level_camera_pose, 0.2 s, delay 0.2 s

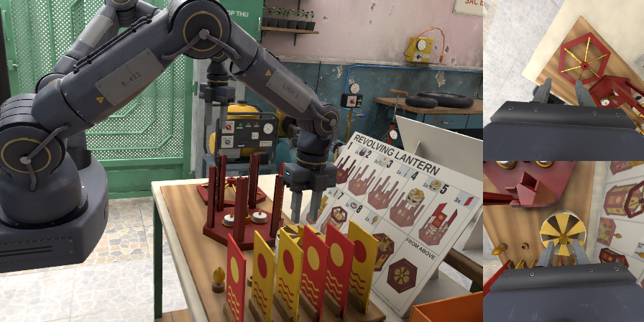R 166 365 754, 0 100 0, 92 0 39, 36. L -65 258 1159, 0 100 0, 79 0 -61, 48. Base. Camera 1251, 2 31 95, 100 -7 0
R542591438500600500592500539036 L484565540500600500579500439048 B500500500

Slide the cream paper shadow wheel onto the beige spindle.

R541594438500600500592500538036
